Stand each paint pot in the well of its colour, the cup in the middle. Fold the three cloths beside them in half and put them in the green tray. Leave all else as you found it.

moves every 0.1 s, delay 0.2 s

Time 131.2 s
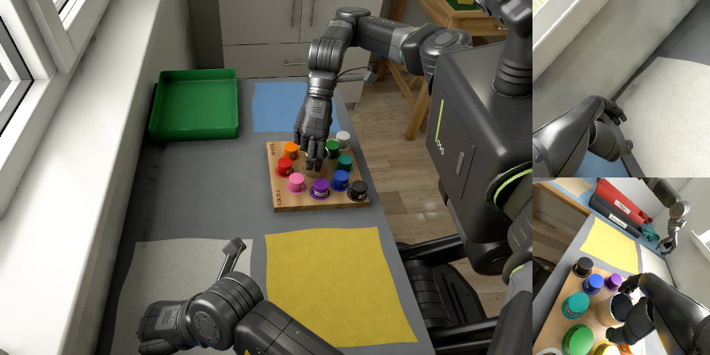C548 R533652410500600500476500403068t515505624i524588625m506588625r490541563l479540557e563620505 L467658306500600500598500481035t515478625i523428626m506428625r490460566l479461560e555606256

Rr500500502
hold
R501495500l500499501
R501487500e497492500
R498480498
R494476496
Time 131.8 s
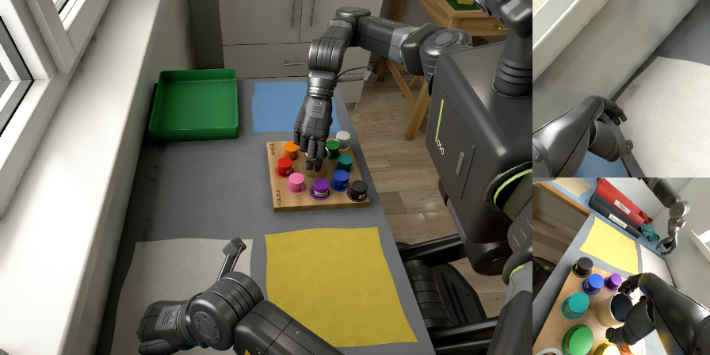C548 R533652410500600500476500403068t515505624i524588625m506588625r490541566l479539559e563620505 L467658306500600500598500481035t515478625i523428626m506428625r490460566l479461560e555606256

R487479491500503500500
R479485486500509500500
R473492481500513500500t500507500i500494500m500494500
R469496479500515500500t500512500i500489500m500489500
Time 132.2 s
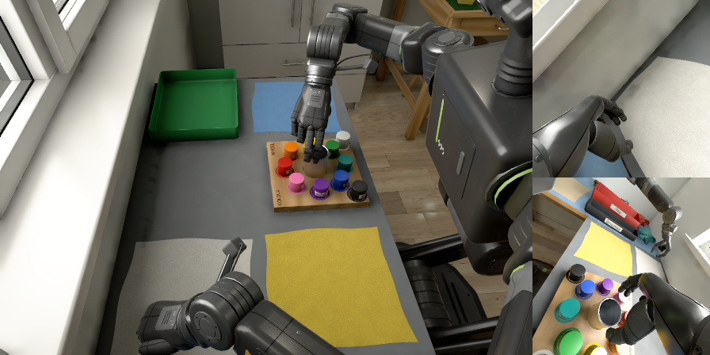C548 R529643407500600500473500404068t515505624i524588625m506588625r490540566l478539560e555616501 L467658306500600500598500481035t515478625i523428626m506428625r490460566l479461560e555606256

R467498478500515501500t500505500i500498500m500498500l501500499
R465499476500517501500i500499500m500499500l501500500
R464500474500518501500t500503500i500496500m500496500
R463501473500518501500t501505500i500495500m500495500l500500499
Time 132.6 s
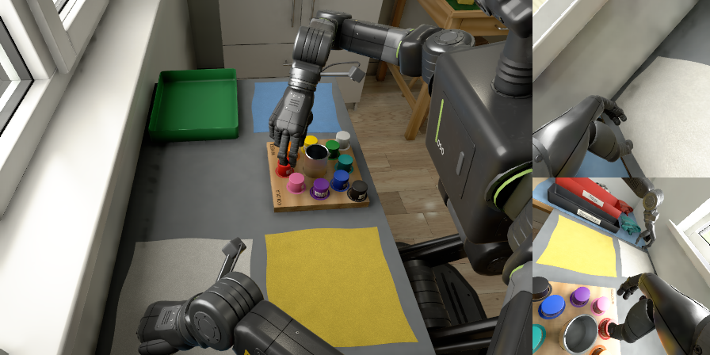C548 R515642398501600500453501412054t515513624i524582625m506582625r490540566l479539560e543617490 L467658306500600500598500481035t515478625i523428626m506428625r490460566l479461560e555606256

R463503472500518501500t500501500i500499500m500499500l500501500
R463505471500519501500t500502500i500498500m500499500e476499465
R464508470500519501500t500508499i499495499m500495499r500500499l500500499e478499463
R465509470500519501500t500502500i500499500m500499500r500500501l500499500
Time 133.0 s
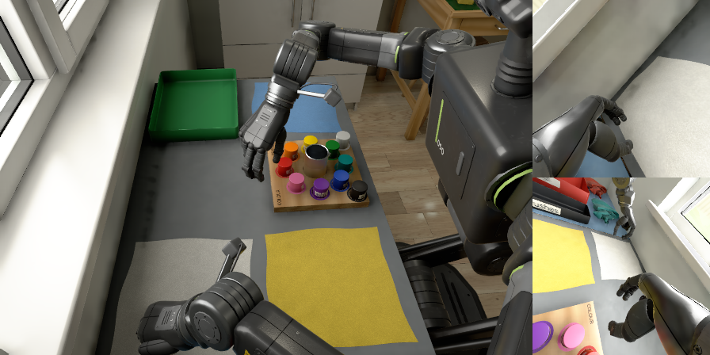C548 R502642388501600500434501425047t515516624i524578625m506578625r490540566l479539559e535618480 L467658306500600500598500481035t515478625i523428626m506428625r490460566l479461560e555606256

R467510470500518501500t500499500i500501500m501500500 Lt500505500i500495500m500496500
R468510471500518501500m500502500r500500501l500500501 L501500501
R469510472499517501500 L500501501
R470509474499517501500 L501502501500499500500
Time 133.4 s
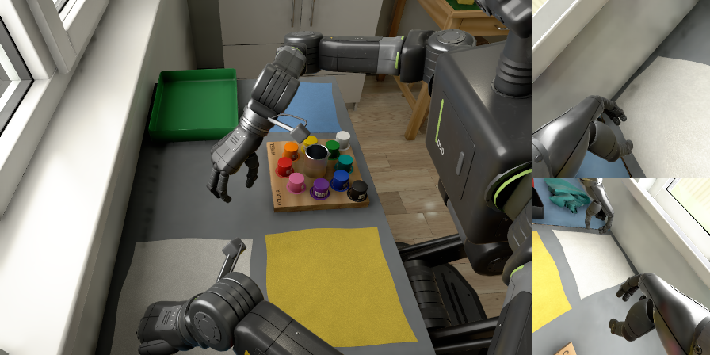C548 R485647374501600501415501448044t515518624i524577625m507577625r490540566l479539559e524618459 L467658306500600500598500481040t515481625i523425626m506426625r490460566l479461560e555606256

R472510476500515501500 L501503501m500499500
R475511477500514501500 L501503502
R479514480500511501500 L501503501
R483517485500506501500 L501502501
